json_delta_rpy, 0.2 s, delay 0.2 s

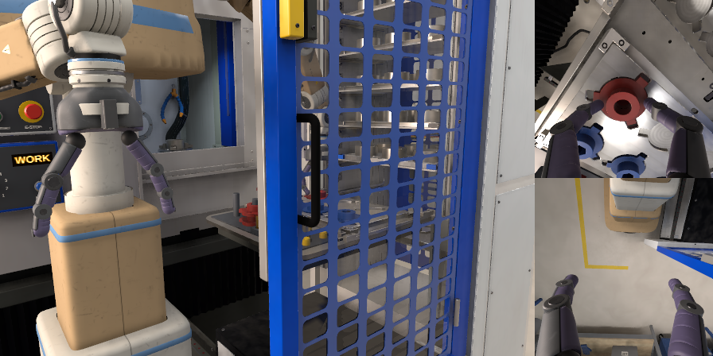R 340 -65 184, 0 0 -100, 0 100 0, 126, tips 0 -74 146, 0 74 147. L -95 688 37, -1 -3 -100, 73 68 -3, 57, tips 0 37 146, 0 -37 146. Base. Camera 833 -186 304, -80 58 -17, 59 81 -2

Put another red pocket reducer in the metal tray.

{"left": {"position": {"x": 1.8, "y": -8.7, "z": 18.3}, "grip": 0.47}}
